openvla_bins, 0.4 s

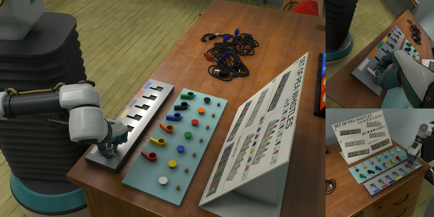R -152 119 863, 0 76 65, 25 -63 74, 17, tips 15 31 125, 24 63 125, 6 62 125, -10 43 56, -22 42 51. Camera 701, 0 -75 -66

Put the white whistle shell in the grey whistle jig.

129 124 125 128 127 127 84 128 117 129 128 137 128 128 137 128 128 127 130 128 128 128
